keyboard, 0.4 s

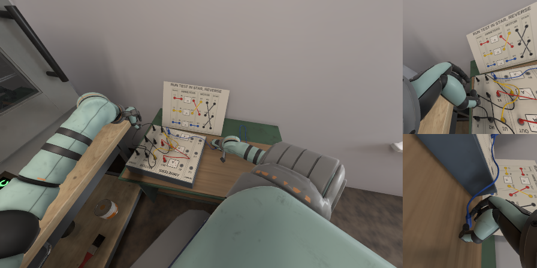R 133 679 483, 24 94 26, -75 1 66, 12, tips 14 22 91, 14 57 92, 5 36 63. L -231 410 401, 30 95 7, 25 0 -97, 11, tips 14 -22 90, 14 -57 92, 6 -36 62. Base. Head -46 46. Camera 698, 4 75 66, 100 -5 0

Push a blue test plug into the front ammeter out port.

R> a1 f3 s1 x7 thumb 1 5 0 index 0 -5 0 L> x1
